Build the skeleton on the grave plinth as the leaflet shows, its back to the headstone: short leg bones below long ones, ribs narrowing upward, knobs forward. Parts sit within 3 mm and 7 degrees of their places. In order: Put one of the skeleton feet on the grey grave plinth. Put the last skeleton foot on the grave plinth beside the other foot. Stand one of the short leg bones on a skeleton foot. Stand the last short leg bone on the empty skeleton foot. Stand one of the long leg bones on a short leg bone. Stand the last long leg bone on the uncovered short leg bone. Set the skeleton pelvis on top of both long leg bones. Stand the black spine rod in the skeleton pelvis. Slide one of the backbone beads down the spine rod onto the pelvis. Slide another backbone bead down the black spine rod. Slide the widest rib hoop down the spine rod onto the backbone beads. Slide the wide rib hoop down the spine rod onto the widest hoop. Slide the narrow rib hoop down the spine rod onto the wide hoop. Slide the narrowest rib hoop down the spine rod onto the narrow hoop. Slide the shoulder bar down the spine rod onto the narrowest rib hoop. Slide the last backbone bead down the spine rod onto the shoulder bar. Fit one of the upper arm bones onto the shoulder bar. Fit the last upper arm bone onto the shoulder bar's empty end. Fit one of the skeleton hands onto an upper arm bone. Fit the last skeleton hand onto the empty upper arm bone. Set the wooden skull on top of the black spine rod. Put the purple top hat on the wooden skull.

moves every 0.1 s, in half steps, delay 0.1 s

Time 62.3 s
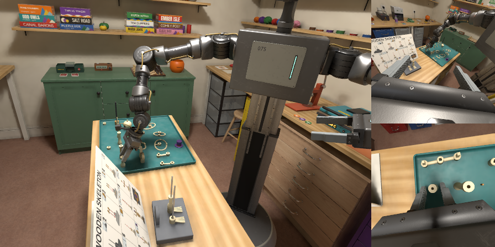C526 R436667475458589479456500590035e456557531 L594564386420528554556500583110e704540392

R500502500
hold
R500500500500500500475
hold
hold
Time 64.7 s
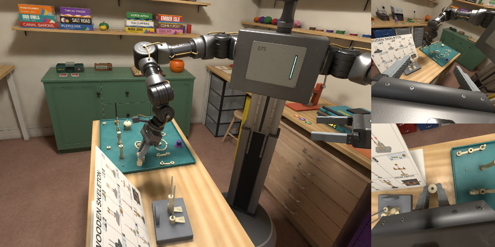C526 R464639444458589480459501591020e461548500 L594564386420528554556500583110e704540392

R566454426500504500500e558428390
R566454426e566430398
R566454428500502500500e573434408
R565454429500504500500e572450421
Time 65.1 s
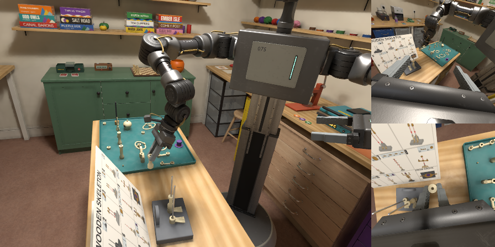C526 R478630428457588481461501592020e473535478 L594564386420528554556500583110e704540392

R566452426e575454429
R565454429502502499500e580460433
R566454428500502500500e577464443
R565458431500502500500e580466449
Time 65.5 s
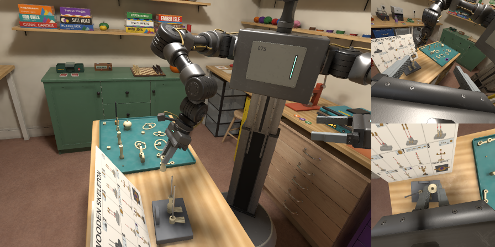C526 R491620413457589483463500593020e488525463 L594564386420528554556500583110e704540392

R559470436500502500500e583472451
R548486445
R529506467
R513516485
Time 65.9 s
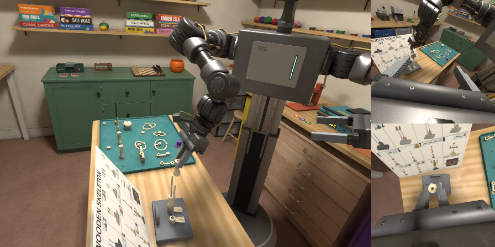C526 R503614400457589484465500593020e504520453 L594564386420527554556500583110e704540392

R501516497
R500508500
R500502500
hold
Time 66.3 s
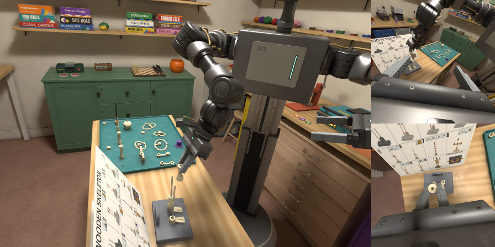C526 R505617398457589483464500593020e507523452 L594564386420528554556500583110e704540392

hold
hold
hold
hold
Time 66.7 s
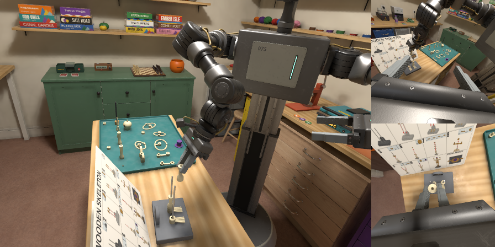C526 R505617398457589483464500593020e507523451 L594564386420527554556500583110e704540392

hold
R489502485
R477504473
R478512475
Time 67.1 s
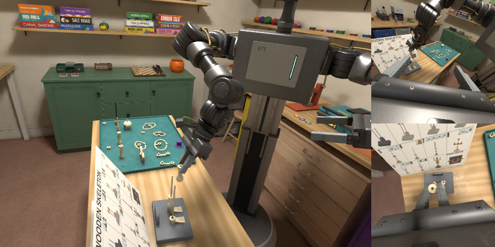C526 R504617397457589483464500593020e507523451 L594564386420528554556500583110e704540392

R484518485
R493518494
R499514498
hold
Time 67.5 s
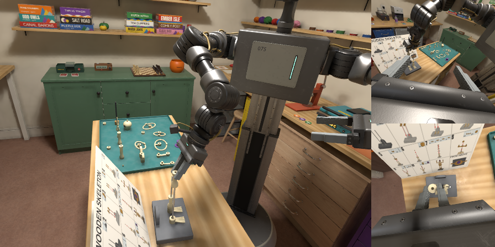C526 R501620393457589483464500593020e508526450 L594564386420528554556499583110e704540392

hold
hold
hold
hold
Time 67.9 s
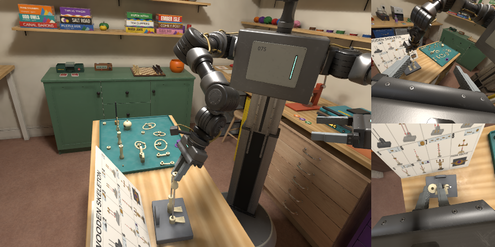C526 R501621393457589483464500593020e508527450 L594564386420528554556500583110e704540392

R501518502
R500540500
R500562500
R498574501e505564498 Le500502500
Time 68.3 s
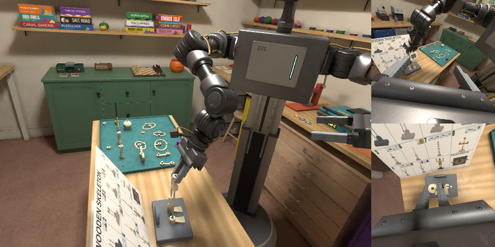C526 R501625393457589483464500593020e509530450 L594564386420528554556500583110e704540392

R498582501e508570499
R498582501e513570499
R498580501e512572503
R498578501e513574505
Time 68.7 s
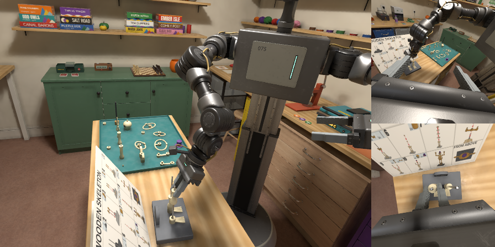C526 R501641393457589483464500593020e511544449 L594564386420528554556500583110e704540392

R498568501
R500552500
R500536500
R500520500
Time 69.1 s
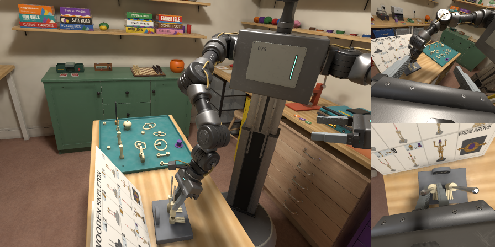C526 R501655393457589483464500593020e514556450 L594564386420528554556500583110e704540392

R500510500
hold
hold
R498500501500502500510
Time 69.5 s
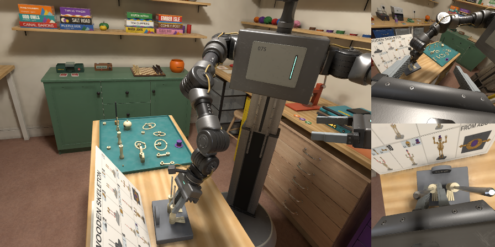C526 R501658393457589483464500593020e515559450 L594564386420528554556500583110e704540392

R498500501500502500509
R498500501500500500500
R500500500
R500496500
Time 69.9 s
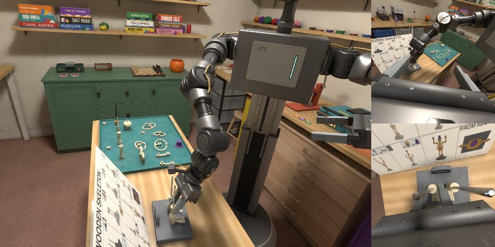C526 R501658393457589483465500594029e515559450 L594564386420527554556500583110e704540392

R501476502
R500450500
R499420498
R500400500
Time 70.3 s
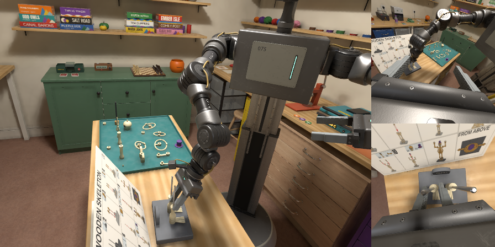C526 R501651393457588483465500594029e513555450 L594564386420527554556500583110e704540392

R501388502
R496392506500500500507e472416506
R477422532500494500500
R456460559502488499500
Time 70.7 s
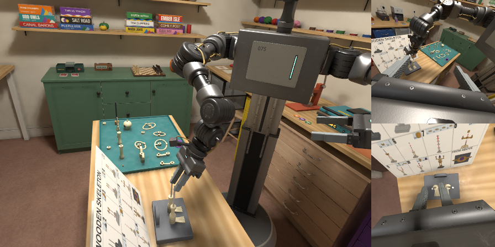C526 R501629394456588482464501593035e506539451 L594564386420527554556500583110e704540392

R439494583502484499500
R433514590500482500500
R432524592500480500500
R436524591502480499500
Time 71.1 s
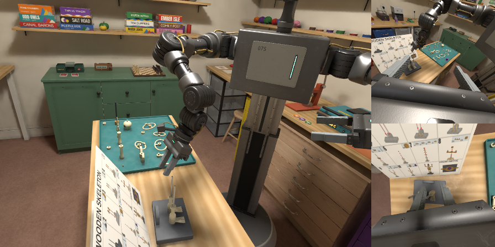C526 R488628410459588477453501588036e488532462 L594564386420528554556500583110e704540392

R436524591502480499500e417498588
R438522587500480500500e420510600
R436522591500480500500e417524618
R434524591500482500500e429524624
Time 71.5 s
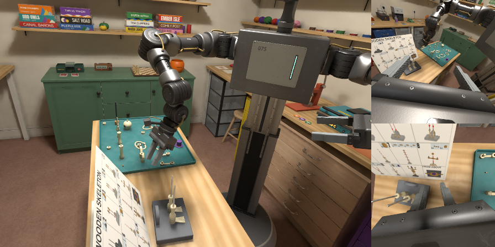C526 R475633429462588472441500580036e470533481 L594564386420527554556500583110e704540392

R433522590500482500500e436526634
R436524591500480500500e443530646
R436522591500480500500e457522647
R436522591500480500500
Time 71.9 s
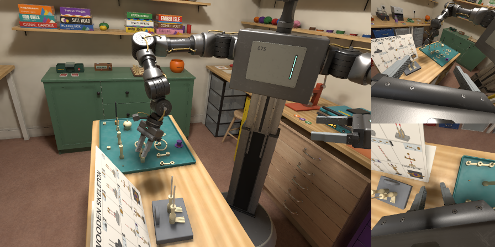C526 R462638447466588467430500572036e457539509 L594564386420528554556500583110e704540392

R437522590499480498500e485520643
R436522591497480499500
R436522591498480501500
R436522591500480500500
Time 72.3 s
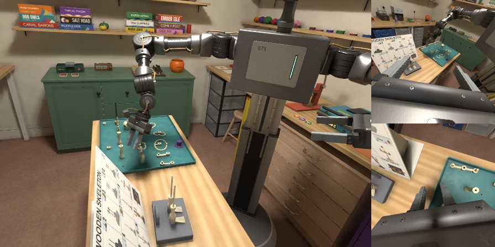C526 R448643466472588463421501561036e453542538 L594564386420528554556500583110e704540392

R437522588500480500500
R440524586500480500500
R447530577498482501500
R457536561498486501500
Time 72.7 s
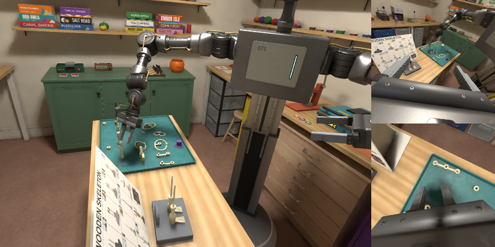C526 R436648484477588459413501550036e456543557 L594564386420527554556500583110e704540392

R474536536500492500500
R490530516
R497518503
R500508500
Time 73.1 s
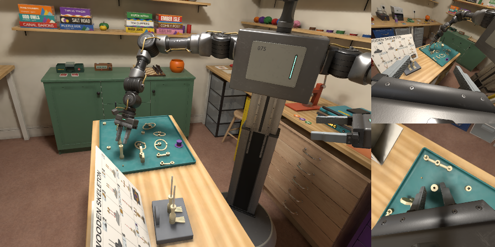C526 R431655491479588458411501545036e456544560 L594564386420528554556500583110e704540392

R500502500
hold
hold
hold
